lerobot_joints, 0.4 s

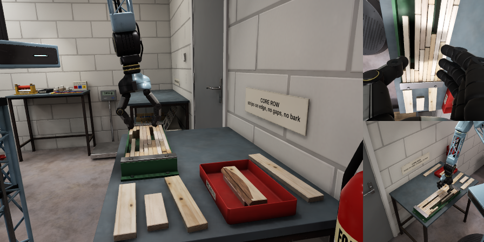R joints -17 44 16 132 -97 12 99, 477 259 142, 11 5 -99, 89 43 12, 63, tips 0 -44 176, 30 43 178, 0 43 178, -30 43 178. Torso joints 709. Camera 855 -524 336, -27 94 -22, 96 27 -3
{"j1.pos": -17.3, "j2.pos": 43.6, "j3.pos": 16.5, "j4.pos": 131.9, "j5.pos": -97.2, "j6.pos": 11.8, "j7.pos": 99.4, "grip.pos": 42, "thumb_x.pos": 0.0, "thumb_y.pos": -43.9, "thumb_z.pos": 176.2, "index_x.pos": 30.3, "index_y.pos": 42.6, "index_z.pos": 178.3, "middle_x.pos": 0.0, "middle_y.pos": 42.6, "middle_z.pos": 178.4, "ring_x.pos": -30.3, "ring_y.pos": 42.7, "ring_z.pos": 178.5, "t1.pos": 708.9}

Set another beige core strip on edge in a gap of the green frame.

{"j1.pos": -6.6, "j2.pos": 43.2, "j3.pos": 26.8, "j4.pos": 134.9, "j5.pos": -120.4, "j6.pos": 20.2, "j7.pos": 118.2, "grip.pos": 65, "thumb_x.pos": 0.0, "thumb_y.pos": -63.3, "thumb_z.pos": 176.2, "index_x.pos": 30.3, "index_y.pos": 61.2, "index_z.pos": 178.4, "middle_x.pos": 0.0, "middle_y.pos": 61.1, "middle_z.pos": 178.3, "ring_x.pos": -30.3, "ring_y.pos": 61.2, "ring_z.pos": 178.3, "t1.pos": 709.5}
